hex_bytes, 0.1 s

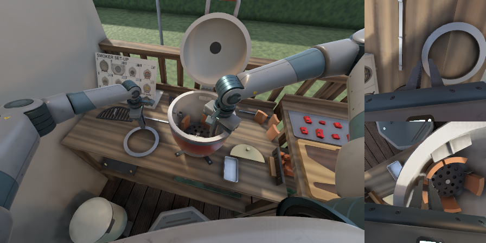R 138 540 333, 0 100 0, -66 0 75, 14. L -229 682 505, -1 100 0, 1 0 -100, 20. Base. Head -9 52. Camera 725, 0 79 61, 100 0 0

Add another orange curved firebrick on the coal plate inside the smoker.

808809844800800800FFF800800800800800800D85800800800800800
